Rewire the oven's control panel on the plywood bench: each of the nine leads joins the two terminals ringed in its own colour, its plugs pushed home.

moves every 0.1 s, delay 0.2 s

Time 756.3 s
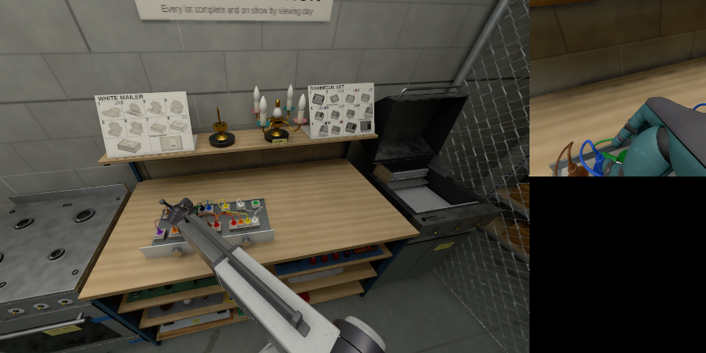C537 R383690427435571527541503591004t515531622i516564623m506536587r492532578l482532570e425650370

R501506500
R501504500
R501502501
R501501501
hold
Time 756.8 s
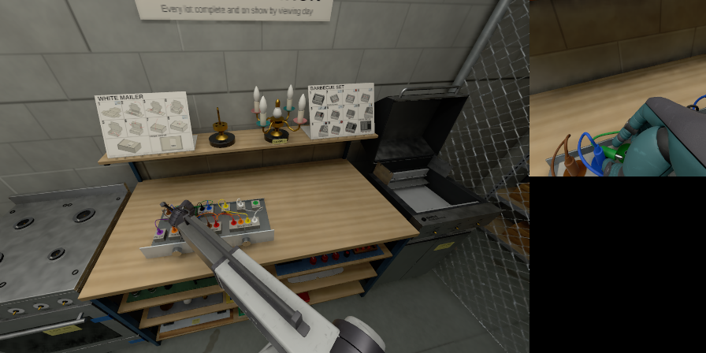C537 R383693427435571528541503591004t515531622i516564623m506536587r492532578l482532570e424654370

hold
Rt499503500i500497499
Rt499505500i500495499
Ri500498500
Rt499504500i500503501
Rt499504500i500502501
Rt499504500i500498500
Rt499504500i500496499
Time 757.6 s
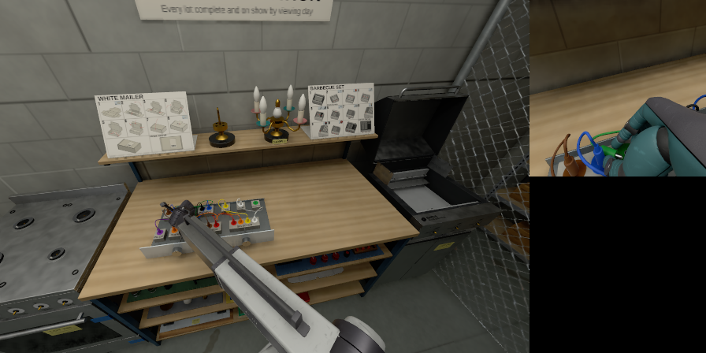C537 R383693427435571527541503591000t516535622i516562622m506536587r492532578l482532570e424654371

Rt499499499i500495499
Rt499501499i500501500
Rt500506497i501496499m500500499r500499499l501500500
Rt500512496i501491498m500498496r500499496l501499497
Ri501491498l502499496
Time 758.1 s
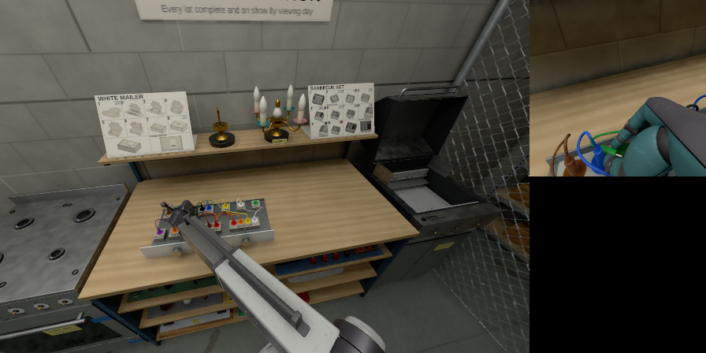C537 R383693427435571527541503591000t516536622i516561622m506536587r492532578l482532570e424654371

Rt500506498i500496499m500498496r500499496
Rt500506498i501495499m501498496r500499496l501499496
Rt500507498m501498496r500499496l501499496
Rm501499496r500499496
Rm500499496r500499496l501500498
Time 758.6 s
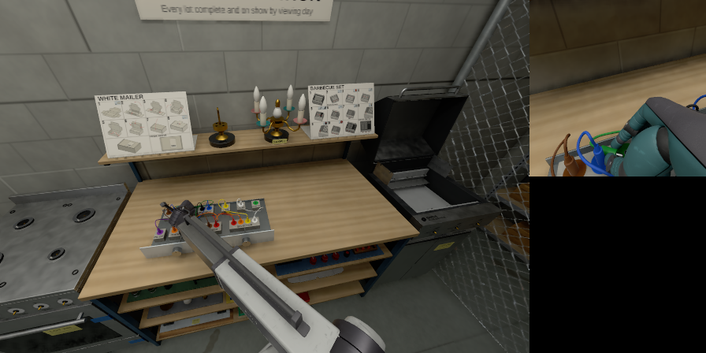C537 R383693427435571528541503591000t515538622i516559622m506534583r492531574l483531566e424654371

hold
R501501501497500501500m500499496r500500496l500501499
R501502502494500503500
R501502502492500504500t500508498i500494499m500500497
R501503502491500504500t501509497i501493498m500500498r499500497l501500500
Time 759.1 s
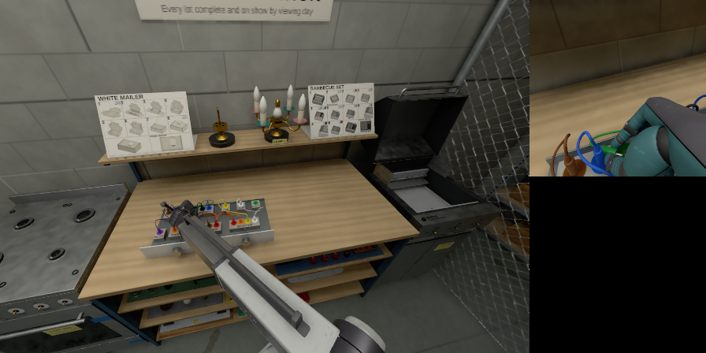C537 R383693427435571526541504591000t516538622i516560622m507533578r492529570l483531561e425653371

R500503502494500503500t500511497i501491498m500500497r500500496l501500499
R500503501497500501500t501512495i502490497m500500496l501500498
Rt501513495i501489497r500500496
Rt501514494i501487496m500500497l501500499
hold
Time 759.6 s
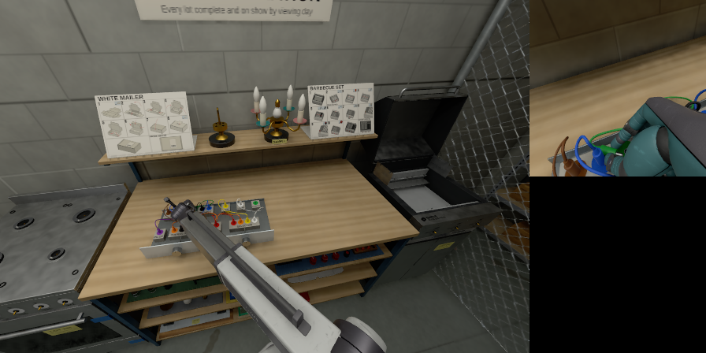C537 R383693428431570519541517590000t515539622i517559622m507533573r492530566l483531559e426651375

Ri502487496m500500498l500500499
Rr499500498
R500502501
hold
R500501501
R501500501
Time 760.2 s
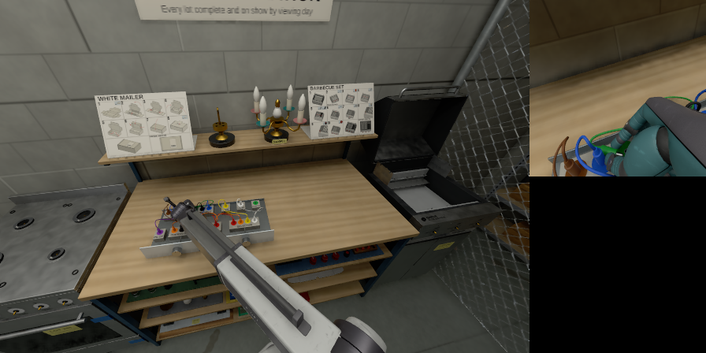C537 R383693428431570519541517590000t515539622i516559622m507533570r492529564l482531557e426651375

R501499501
hold
hold
R502500503499495498500
R503500505499490496500t503513495i502488497
R504499507498488495500t503512495i502489497
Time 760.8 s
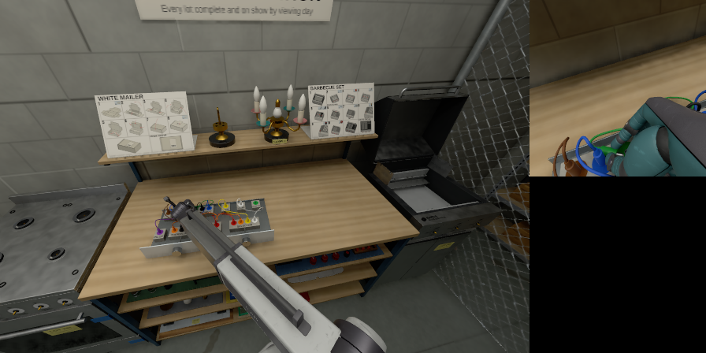C537 R384693428431570518540517590000t515539622i516559622m507533570r492529564l482531557e427650376

R504499507498488495500
R504500507499487495500i501490497
R504500507499487495500t501512495i501491497
R504499506499488495500
R504499506499489495500t500514495i501490497
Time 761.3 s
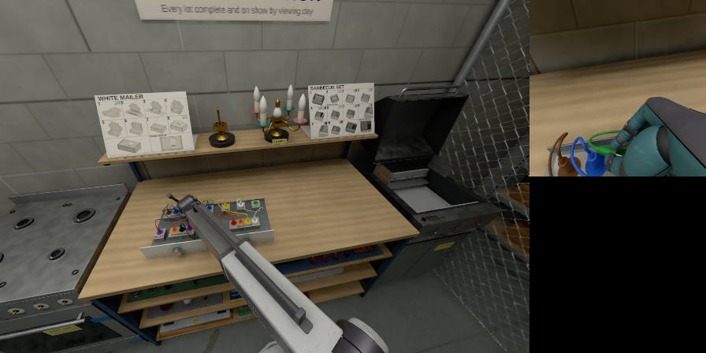C537 R385693430435576503523516596000t516538622i517558621m507533570r492529564l482531557e430648383

R503500504499493497500
R501500502500497499500
R501500501i502490497
hold
hold
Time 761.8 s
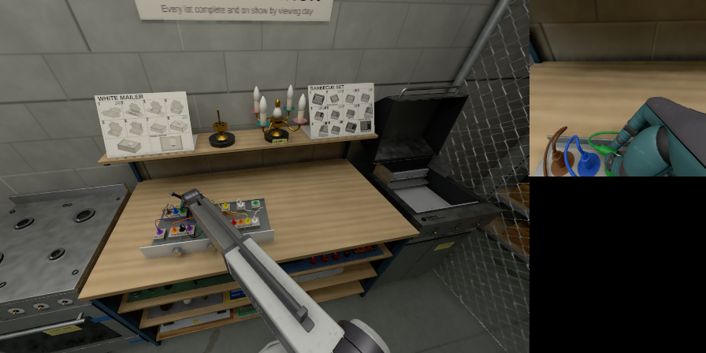C537 R386693431440580492509516598000t515539622i516559622m507533570r492529564l482531557e432646389

hold
R501501502496500500500
R501502502492500500500t501511496i501490497
R501502503489500500500t501510497i501491498
R501502503488500499500l501500501
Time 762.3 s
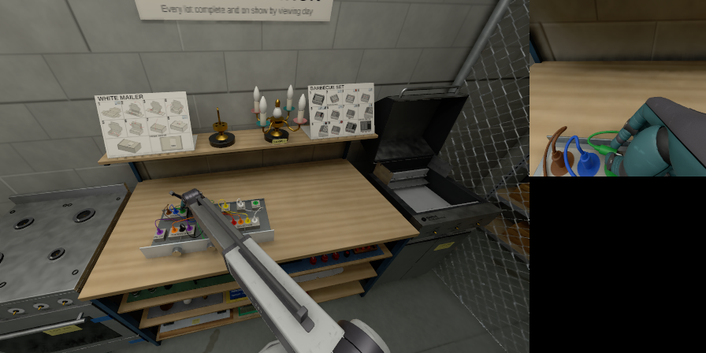C537 R386693432440580489509520598000t515540622i517559622m507533570r492529564l482531557e432645391

R500503502489500499500t501509497i501492498m500500501
R500503502489500500500i500493498l501500502
R501503501491500500500i500494498m500500502
R501503501493500500500r500501500l501500502
Ri500495498m500500502l501500502
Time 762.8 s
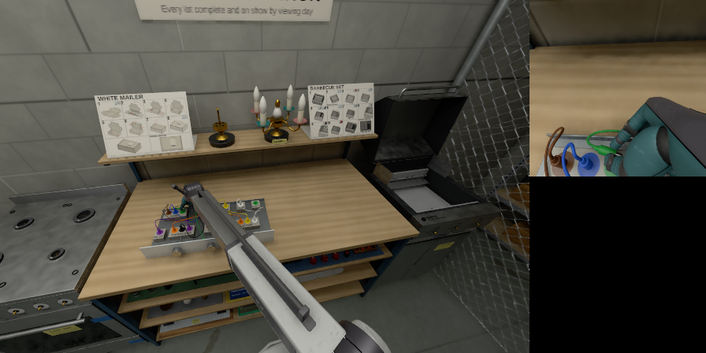C537 R386693432441577475509537593000t515538623i517558622m507533571r492529564l482531557e432643398

hold
R500503499499500499500
Rm500500501r500499500l501500502
hold
R501500501500500500500
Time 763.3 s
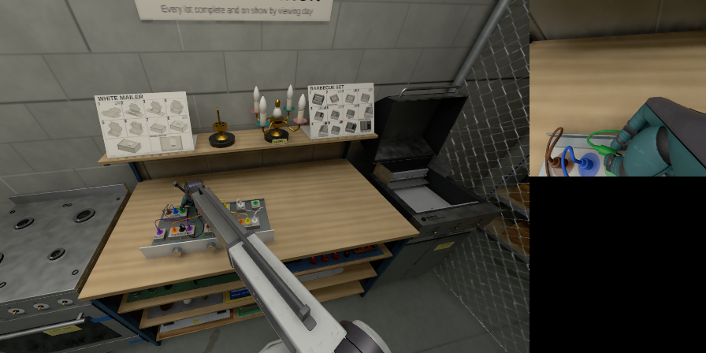C537 R386693432441575471509542590000t515538623i516558621m507533573r492530565l483531558e431642401

hold
hold
hold
R501500501
hold
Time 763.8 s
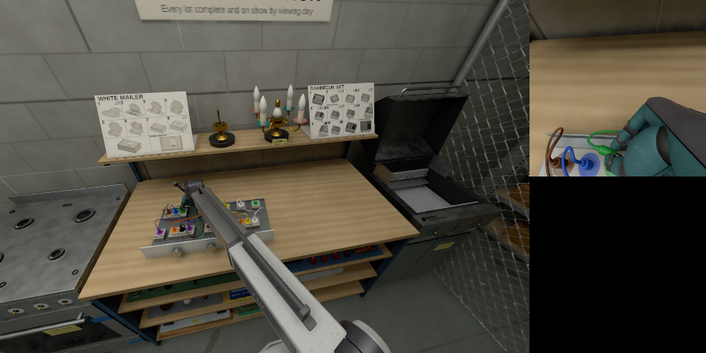C537 R386693432441575471509542590000t515538623i516558621m507533573r492529566l483531559e431642401

hold
hold
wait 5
Rt500506498i500497499
R500502499t500501500i500499500r500500499l500500501
R500503499t500499500i500501500r500500499l499500500
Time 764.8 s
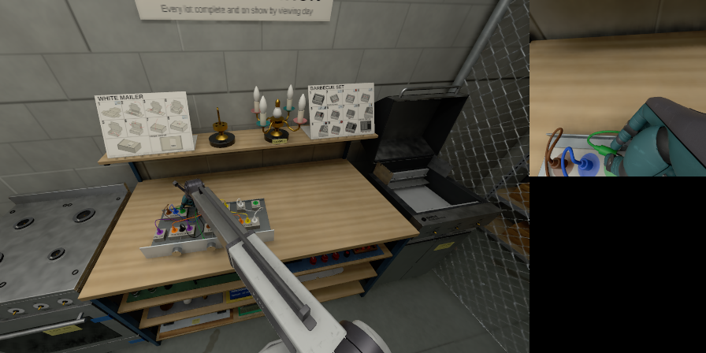C537 R387693432441575471509542590000t515538623i516558621m507533573r492529566l483531559e431642401

Rr499500500l501500500
Rt500500499i500501500r499500500l501500500
Rt500500499i500501500r500500501l501500500
Rt500497500i499505501r501500500
Rt500494499i499507501m500501506r500500503l500500502
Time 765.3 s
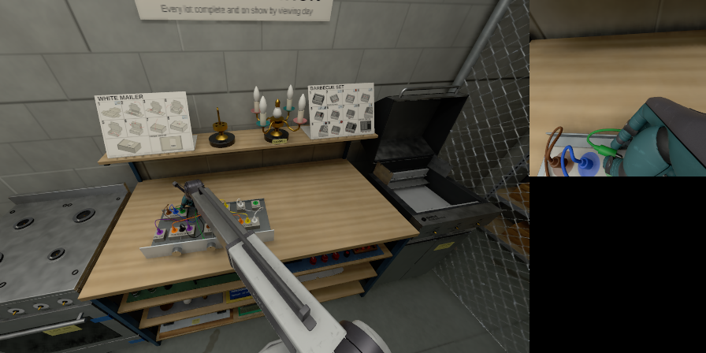C537 R386693432441575471509542590000t515535623i516559622m507533573r492529566l482530559e431642401

Ri499507501m500502508l500501508
Rt500498499i499503500m500502506r499499506l500501508
Ri500499500m499502508r500500505l500501505
Ri500497500m500501503l500501502
Rt500501500m500501503r500501503l501501502
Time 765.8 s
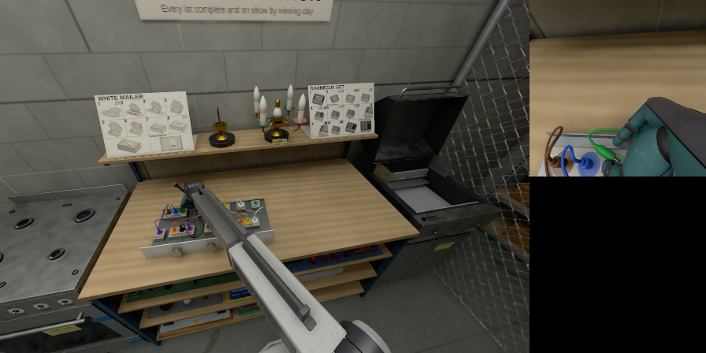C537 R386694432441575471509542590005t515530622i515566623m507535581r492529572l482531565e431642401

Rm500501503l500501502
Rr499501502l500501502
R501500500r499501502l500501502
Rl500501502
Rr500501502
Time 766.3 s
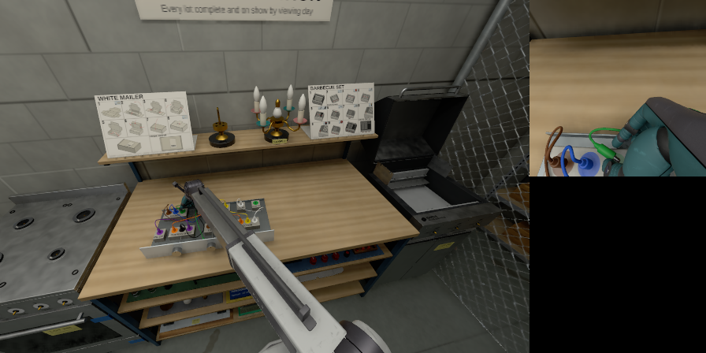C537 R386694432441575471509542590003t515531622i516564622m506536587r491530576l482532568e431642401

Rr500501501
R499500501
R496500501
R496500501l501500501
R498501501
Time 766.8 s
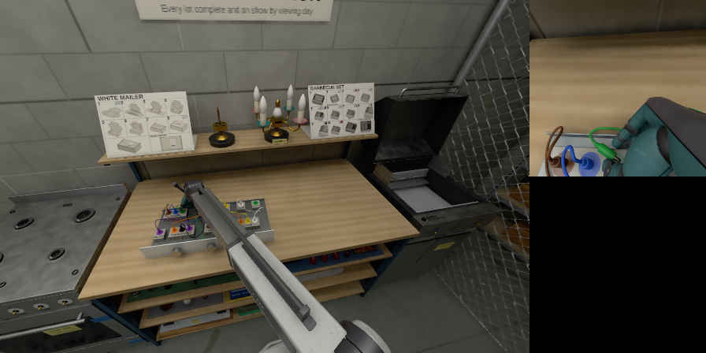C537 R385694432441575471509542590003t515531622i516564622m506536587r491531578l481533570e430642401

hold
hold
R501500500
hold
hold
hold
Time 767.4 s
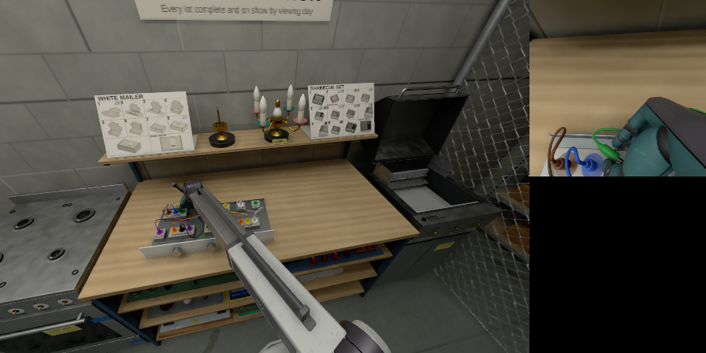C537 R385694432441575471509542590003t515531622i516564622m506536587r491531578l482533570e430643401

Rt500503500i501497500
Rt500505500i501495499
Rt500505500
Rt500505500i500496499
Rt500501499i500501500
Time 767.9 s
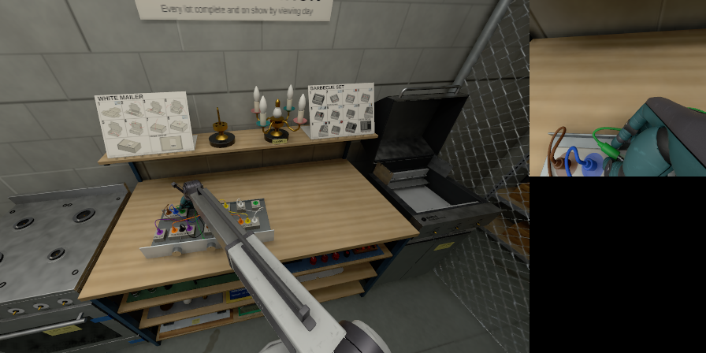C537 R385694432441575471509542590000t515534622i516560622m506536587r491531578l482533570e430643401

Rt500505498i500497500m500500498r500499498l500499499
Rt501509496i501492498m500498496r500499496l501499496
Ri501491498m500498496
Rt501509497i501491498m500498496r500499496l502500496
Rm500498496r500499496l502500496
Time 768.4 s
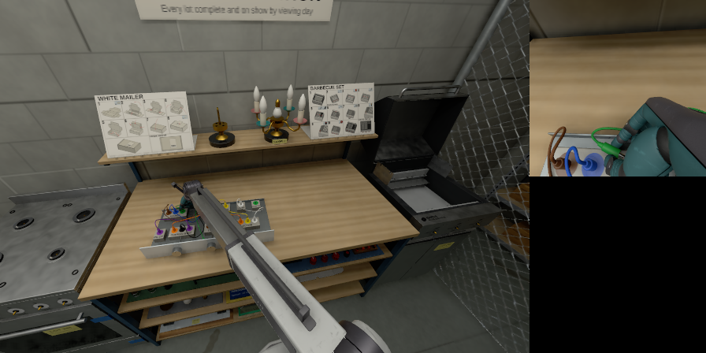C537 R385694432441575471509542590000t515537621i516560622m506535584r491531576l482532567e430643401

Rt501510497i501490497m500498496r500499496
Ri502490497m500499496r500499496l501499496
Rm501499496r500499496l500499496
Rm501499496r500499496
R501496501m500499496r500499496l500500497
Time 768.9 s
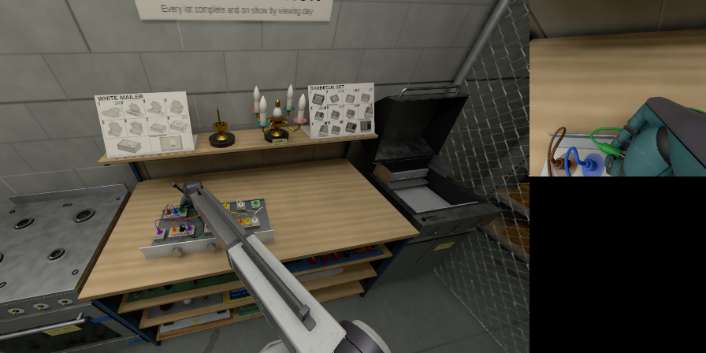C537 R385694432441575471509542590000t514537621i517559622m506533578r492529571l484531561e430643401

R501491501500500501500m500499496r500499496l500500497
R501485501501500501500
R501480500502500502500m500500497r500500497
R503473500503499502500
R507467500505499502500
